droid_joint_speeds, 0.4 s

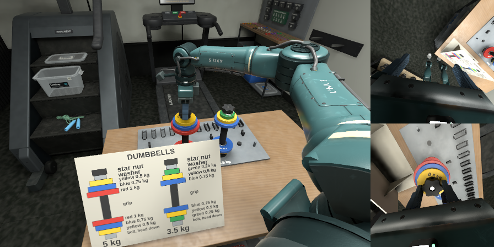R joints 95 52 -102 73 -85 82 -34, 546 -378 267, 2 0 -100, 81 -59 1, 48. L joints 125 23 -115 63 123 -97 34, 547 180 496, 0 0 -100, 0 -100 0, 110. Torso joints 498. Base. Head -36 39. Camera 99 -51 658, 63 -46 -63, -59 -81 0

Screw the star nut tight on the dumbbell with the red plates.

[0.01, 0.01, -0.01, 0.01, 0.00, -0.01, 2.25, 0.65, 0.00, 0.00, 0.00, 0.00, 0.00, 0.00, 0.00, 0.00, 0.000, 0.000, 0.000, 0.000, 0.00, 0.00]
